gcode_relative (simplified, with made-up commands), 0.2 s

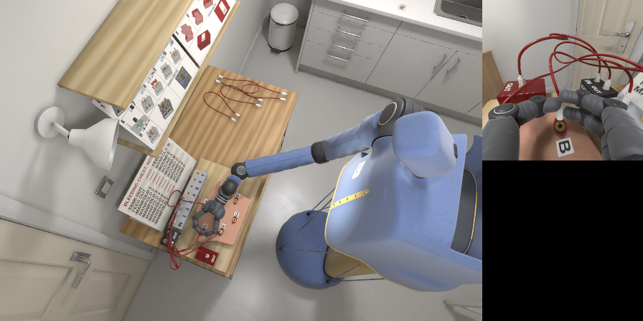R 676 285 909, 24 92 -30, 97 -26 -2, 0, tips 0 -14 159, 15 3 159, -15 11 161. Base. Camera 389 439 2438, 14 -35 -93, -93 -37 0

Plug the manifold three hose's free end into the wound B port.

G91 G1 X-0.1 Y-2.9 Z-1.3
